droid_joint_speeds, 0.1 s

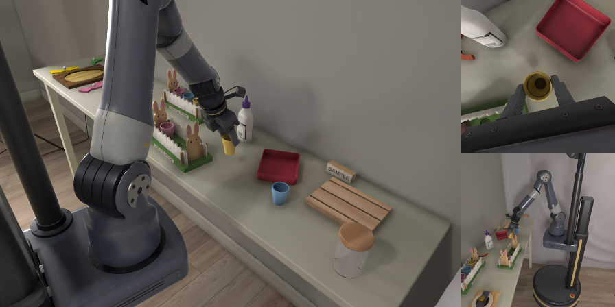R joints -29 29 107 -25 24 46, 466 178 955, 40 2 -92, 6 -100 0, 47. Torso joints 534. Base. Camera -64 -529 1501, 50 66 -56, 81 -59 2

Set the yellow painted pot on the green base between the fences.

[-0.26, -0.42, -0.22, 0.14, 0.73, 0.20, 0.59, 0.000, 0.000, 0.000, 0.00]
